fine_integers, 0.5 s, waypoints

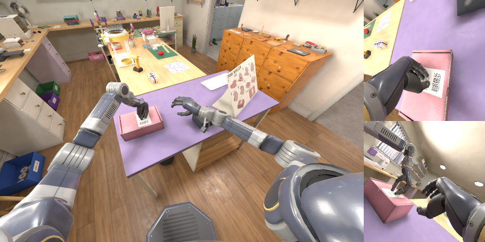R 595 -64 961, 48 66 -58, 35 47 81, 40, tips 15 19 125, 21 74 126, 4 74 126, -13 74 121, -27 76 109. L 635 133 893, -18 13 -97, -79 58 23, 9, tips 15 -35 124, 21 -58 125, 4 -59 125, -12 -60 122, -28 -62 109. Base. Head -10 49. Camera 111 -14 1428, 64 -11 -76, -17 -99 0
59533,-6363,96120,8054,24431,12594,3979,1491,1935,12460,2121,7410,12550,410,7417,12551,-1301,7423,12119,-2744,7649,10942,63480,13334,89276,13668,-26927,-3053,888,1460,-3454,12442,2095,-5812,12547,410,-5872,12532,-1208,-5973,12152,-2772,-6170,10901,0,0,0,-1659,8562

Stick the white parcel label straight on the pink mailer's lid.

59561,-6348,96081,8059,24434,12595,4018,1518,1876,12461,2118,7418,12548,415,7336,12545,-1298,7430,12116,-2750,7581,10941,61593,12970,91697,13638,-26888,-3119,987,1452,-3464,12441,2106,-5953,12577,407,-5909,12552,-1210,-5970,12155,-2766,-6168,10903,-1,-5,1,-1639,8564
